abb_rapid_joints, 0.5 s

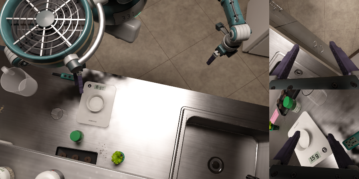R joints 1 70 -92 136 -36 -95 12, 147 -313 91, 57 -40 -72, -79 -5 -61, 72. L joints 64 48 -64 76 72 -92 23, 397 295 175, 0 0 -100, 0 100 0, 80. Torso joints 763. Camera 524 -223 1123, -21 12 -97, 54 84 -1
T_ROB_R: MoveAbsJ [0.8,69.8,-92.0,136.5,-35.6,-95.3,12.0], vmax, fine, tool0;
T_ROB_R: g_MoveTo 72.4;
T_ROB_L: MoveAbsJ [63.8,47.9,-63.7,75.6,71.8,-91.5,23.5], vmax, fine, tool0;
T_ROB_L: g_MoveTo 80.0;
Set_torso [763.4];

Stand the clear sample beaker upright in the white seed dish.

T_ROB_R: MoveAbsJ [-4.2,70.6,-100.5,112.4,-58.6,-93.9,0.8], vmax, fine, tool0;
T_ROB_R: g_MoveTo 76.4;
T_ROB_L: MoveAbsJ [63.8,47.9,-63.7,75.7,71.8,-91.5,23.5], vmax, fine, tool0;
